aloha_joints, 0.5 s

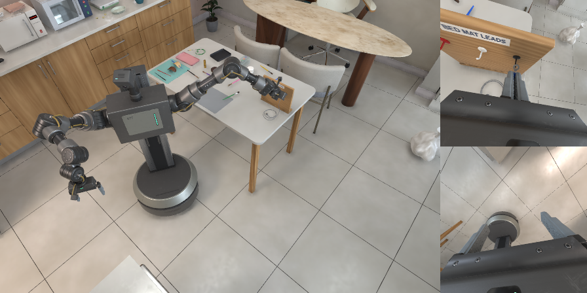R joints 138 25 -135 84 -74 44 138, 560 -310 237, 0 0 -100, 0 -100 0, 110. L joints -11 130 -61 80 -41 12 23, 114 924 170, -34 57 -74, 86 52 0, 4. Torso joints 570. Base. Camera 1423 152 1449, -62 15 -77, 28 96 -4
[-0.183, 2.272, -1.069, 1.390, -0.723, 0.211, 0.402, 0.03, 2.411, 0.428, -2.365, 1.474, -1.299, 0.775, 2.414, 1.00, 0.570, 0.000, 0.000, 0.000]

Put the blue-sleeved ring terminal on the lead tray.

[-0.126, 2.323, -1.073, 1.320, -0.734, 0.464, 0.321, 0.00, 2.411, 0.427, -2.364, 1.474, -1.299, 0.775, 2.415, 1.00, 0.570, 0.000, 0.000, 0.000]
